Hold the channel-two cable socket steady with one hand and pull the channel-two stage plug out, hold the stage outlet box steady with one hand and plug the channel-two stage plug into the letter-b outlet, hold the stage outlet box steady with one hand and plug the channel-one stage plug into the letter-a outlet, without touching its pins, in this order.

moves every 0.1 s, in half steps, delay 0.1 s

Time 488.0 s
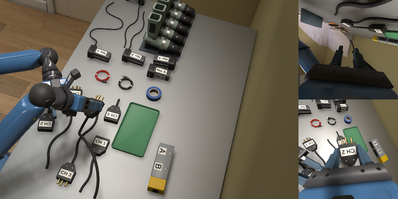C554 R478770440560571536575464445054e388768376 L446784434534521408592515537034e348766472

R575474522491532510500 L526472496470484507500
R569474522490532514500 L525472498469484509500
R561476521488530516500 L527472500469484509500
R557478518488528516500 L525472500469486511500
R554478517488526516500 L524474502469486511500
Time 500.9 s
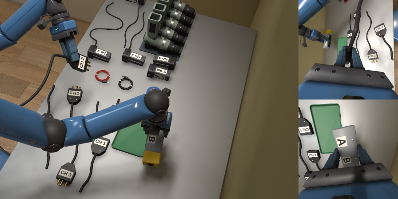C554 R524785428510597523599494484055e444749393 L453755471532567434435567536019e371757484

R449464587528482504500
R444470588524480512500
R443476583520480519500
R446480580517482525500
R448484574514484530500
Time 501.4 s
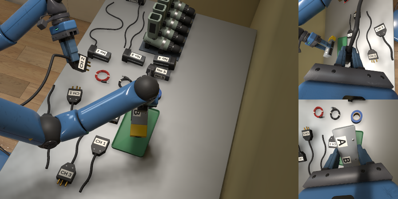C554 R510778450492590543600509501055e443748398 L453755471532567434435567536019e371757484

R449488568509484531500
R453494561505486532500
R456498557502488533500
R456498555500490533500
R457500552499490533500
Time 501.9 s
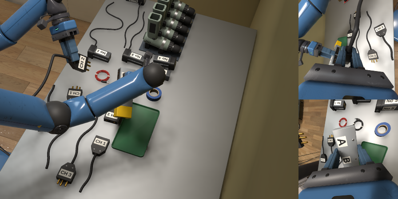C554 R497777467459580544591539514055e449740406 L453755471532567434435567536019e371757484

R459504550497492532500
R464506547495492532500 L504502501
R468506542495494530500 L527524506500500502500
R474504533494496523500 L549542511
R486502517497498512500 L537530509
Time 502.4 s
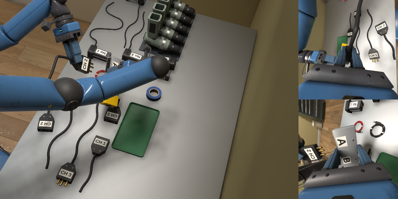C554 R487779480435567537575563517055e457724417 L459761473531567433434566536019e374756485

L514510503
hold
hold
hold
R500498500500500502500
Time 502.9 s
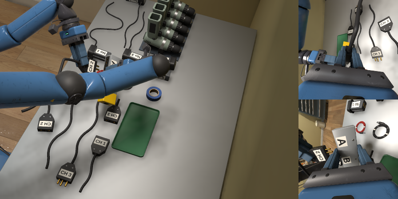C554 R486779480435566537575564517056e458723418 L461762473532568434434566536019e374755485

hold
R500498500
hold
L502502492
L507514479500502498500
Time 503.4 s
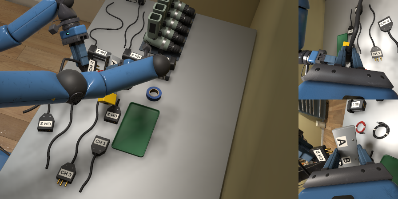C554 R487779480434566537575564517055e458722418 L461762473532568434434566536019e375755485

L508522473
L507518477
L506512485
L504508493
L504504499
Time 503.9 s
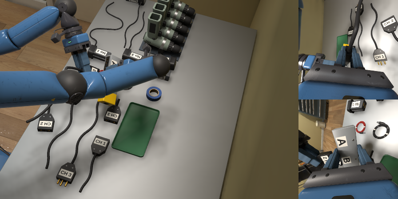C554 R487779480434566537574564517055e458722418 L463767468532568434435566536019e374756483

L506502501
L506504501
L504504501
L504502501
L504502501
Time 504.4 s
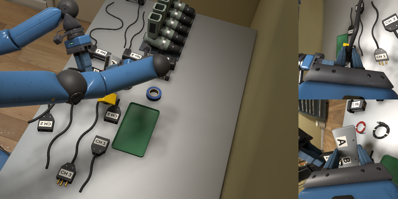C554 R487779480434566537575564517055e458722418 L465768468532568433435566536019e375755483

R496496499498500501500 L506504501
L506506501
R496496499499502504500 L508506502
L508508502500498498500
R494496499497502505500 L508510500502496499500
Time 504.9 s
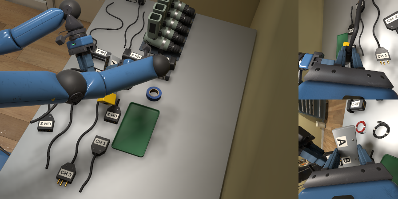C554 R487779480435566537574565516056e458722418 L467770469532567433435567536019e376755483

R490496498494504509500 L510512500505494497500
R490492500496502509500 L510510502
R487488501501498506500 L511508507500500502500
R485488501500498508500 L511510505
R488494499493504513500 L510512500505494497500
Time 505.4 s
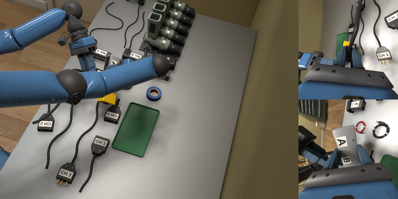C554 R487779480435566536575565516056e458722418 L468771469531567433434566536019e377754484

L509512498
R486488499500498508500 L510510502500500500500
hold
R486490499493504511500 L508512500507494497500
L511512498
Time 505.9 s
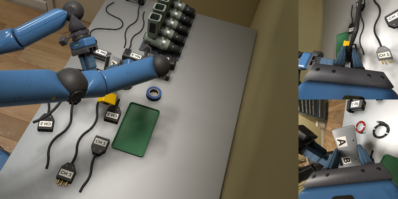C554 R487780480434566536574566514056e459721419 L469772469532568434435566536019e377754483

R485488501500496508500 L510508502500500500500
L509508504
R486492499496502509500 L508510500502496499500
R484494496495504511500 L509512498505494497500
R486490499497502512500 L508510500504496499500
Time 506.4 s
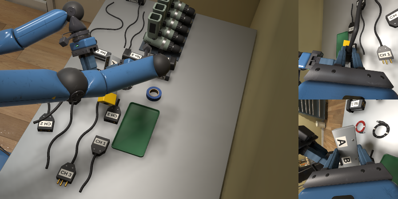C554 R487780480434566536574565515056e459721419 L469772469532567433435567536019e377754483

R487488501498500508500 L508506500502496499500
R488490499499500506500 L506504501
R490494500501500504500 L502504500500498500500
R494494499502500500500 L500500498500500502500
R498496500502498499500 L499496498
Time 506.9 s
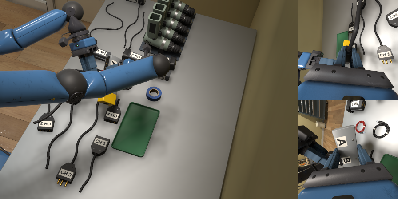C554 R487779480435566536575565516056e458723418 L469772469532568434435567537019e377754483

R500498500503498497500 L499496498498502501500
R500498500503498497500 L498496500498502501500
R498498500502498500500 L498498500
L500500500
hold
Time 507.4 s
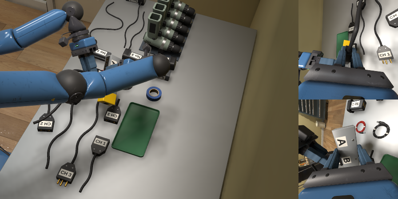C554 R487779480434566536574565516056e458722418 L469772469532568434435567537019e377754483

hold
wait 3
L500500498500500500517
hold
hold
L498498500
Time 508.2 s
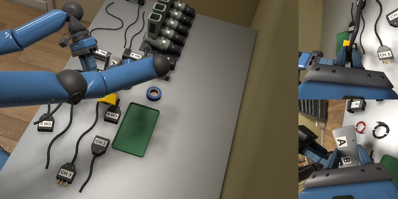C554 R487779480435566536575564517056e458722418 L469772469533568434435567537019e377754483

hold
hold
L491480512500500502534
L478448534
R513496480500506502500 L465434535506494499500
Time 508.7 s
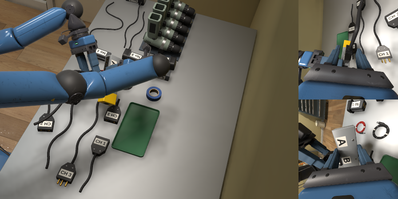C554 R487779480435566536575564518056e458723418 L467767473532568434435566537064e378754485

R539496448500514502500 L456444514514488501500
R557496423500520502500 L456478494518482504500
R565496417500522502500 L466518486521478505500
R565496417500522502500 L476544488522474509500
R564496421500520500500 L482552496520472513500
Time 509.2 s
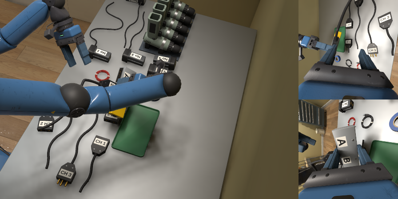C554 R502779461442566548576565504056e463725405 L458765473539579453425557534070e369759480

R549498440498516500500 L485554501519474517500
R521496472 L485556503518476521500
L485558501517476523500
L484558500517476525500
R498498501 L484558500516478526500
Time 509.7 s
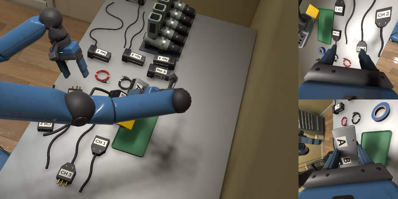C554 R508779454446567551577564498056e465724400 L454781473530592476409535522070e365761474

L484558500516480526500
L484558500516482526500
L484560500516482528500
L485570501516484526500
L487584501515488522500
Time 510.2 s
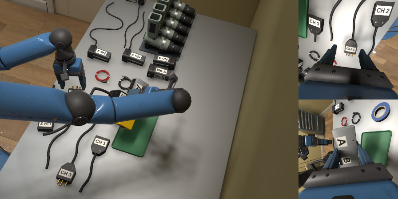C554 R508779454446567551577564498056e466723401 L450799474507600495401507508070e368760471

L490570500511492515500
L494532499507496506500
L498504500502498500500
L498498500
hold
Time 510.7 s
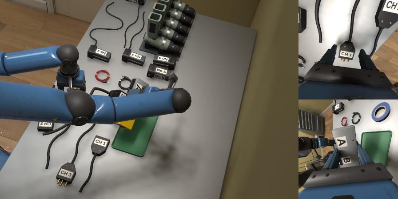C554 R508779454446567551577564498056e466723401 L448808474500600500400500504070e369760470

hold
L500512500500502500500
L500526498
L499532498500502500500
L498530500
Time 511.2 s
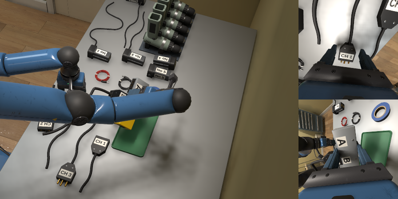C554 R508779454446567551577564498056e466723401 L449813473500600500400500505070e369760470

L498520500
L498510500
hold
hold
L500500500500500500460
L500500500500500500460
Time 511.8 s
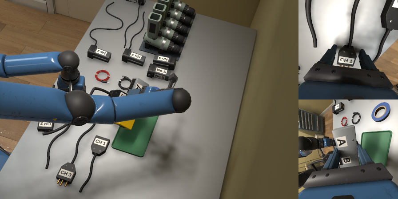C554 R508779454446567551577564498056e466723401 L448816473500600500400500506070e369760470

L500498500500500500460
L498498500
hold
L498500500500500500460
L500500500500500500490
